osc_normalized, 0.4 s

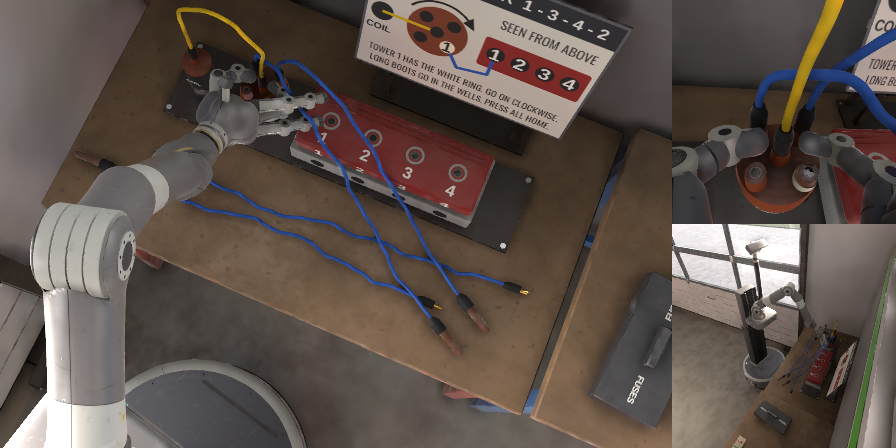R 768 262 162, 89 9 -44, 14 -99 7, 26, tips 0 -26 158, 30 124 157, 0 23 160, -30 123 158. Base. Camera 360 -190 1507, 19 13 -97, 58 -81 0

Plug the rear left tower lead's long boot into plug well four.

[-0.306, -0.010, 0.052, 0.000, 0.000, 0.000, 0.67, 0.000, 0.009, 0.001, 0.000, 0.000, 0.000, 0.000, 0.000, 0.000, 0.000, 0.000, 0.000, 0.000, 0.000, 0.000]
